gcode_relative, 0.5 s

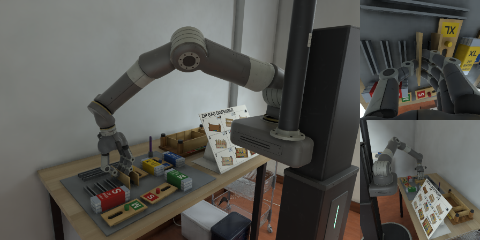R 451 479 62, 3 -20 -98, 17 -96 20, 2, tips 0 -15 176, 30 10 178, 0 10 178, -30 11 178. Base. Camera -404 749 493, 81 -54 -24, -55 -84 2

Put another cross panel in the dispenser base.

G91 G1 X0.8 Y-1.2 Z24.4 A0.0 B0.0 C0.0 S0.0
M100 (thumb) 0.0 11.4 -5.7
M100 (index) 0.0 -5.7 -2.7
M100 (middle) 0.0 -5.8 -2.8
M100 (ring) 0.0 -5.3 -2.6
